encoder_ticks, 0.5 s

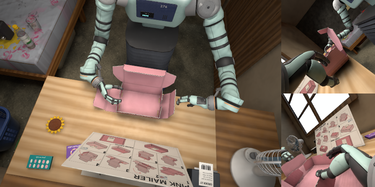R joints 20 13 6 104 101 -68 35, 516 -112 831, -5 98 -20, 99 7 11, 52, tips 17 8 105, 17 73 106, 4 73 105. L joints 43 40 -2 88 136 -112 -26, 523 202 853, 0 -40 -92, 1 92 -40, 49, tips 13 -8 104, 17 -70 105, 3 -69 105. Torso joints 157. Base. Camera 820 -4 1600, -39 -1 -92, -14 99 5
2277,2199,2115,3236,3194,1274,2446,52,17,8,105,17,73,106,4,73,105,2540,2502,2030,3054,3596,779,1753,49,13,-8,104,17,-70,105,3,-69,105,157,0,0,2048

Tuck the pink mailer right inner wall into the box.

2276,2199,2115,3234,3194,1273,2443,57,8,4,104,17,73,106,2,72,105,2538,2466,2032,3051,3590,803,1738,49,13,-9,104,17,-70,105,3,-69,105,156,0,0,2048
